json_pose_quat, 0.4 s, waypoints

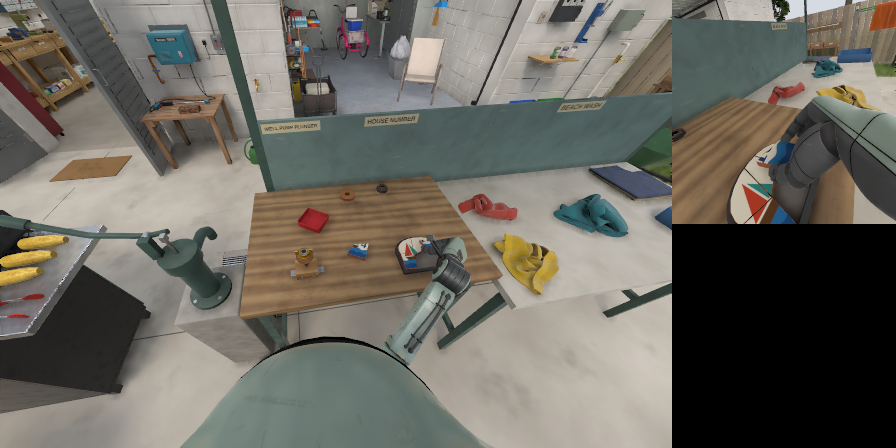R 573 -392 81, 67 16 -72, 29 -96 6, 27, tips 19 24 148, 20 85 150, 8 54 76, -13 52 67. Base. Camera 109 -6 739, 67 -5 -74, -7 -100 0
{"arm": {"position": [0.573, -0.392, 0.081], "rotation": [0.027, -0.916, -0.146, -0.372], "gripper": 0.027, "thumb": [0.019, 0.024, 0.148], "index": [0.020, 0.085, 0.150], "middle": [0.008, 0.054, 0.076], "ring": [-0.013, 0.052, 0.067]}, "base": [0.000, 0.000, 0.000]}

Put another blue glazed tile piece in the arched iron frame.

{"arm": {"position": [0.550, -0.421, 0.054], "rotation": [0.005, -0.923, -0.098, -0.372], "gripper": 0.011, "thumb": [0.020, 0.038, 0.146], "index": [0.022, 0.070, 0.147], "middle": [0.008, 0.053, 0.077]}}
